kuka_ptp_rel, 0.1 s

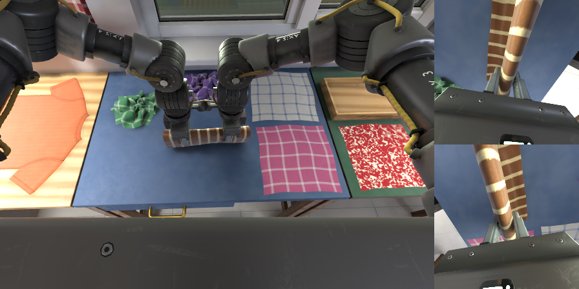R joints 87 3 -113 92 -66 -4 85, 475 -38 870, 1 0 -100, 100 7 1, 27. L joints 91 11 -120 102 -61 -5 93, 465 104 871, 0 0 -100, -100 -7 0, 26. Torso joints 797. Base. Head 0 62. Camera 115 0 1474, 47 0 -88, 0 -100 0

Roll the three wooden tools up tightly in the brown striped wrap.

R: PTP_REL {A1 -1.78, A2 0.21, A3 0.43, A4 0.99, A5 -0.55, A6 -2.16, A7 0.71}
R: GRIP(23.6)
L: PTP_REL {A1 -1.25, A2 -0.24, A3 -0.53, A4 0.94, A5 0.32, A6 -1.84, A7 1.02}
L: GRIP(22.5)
SET_torso({t1 1.5})
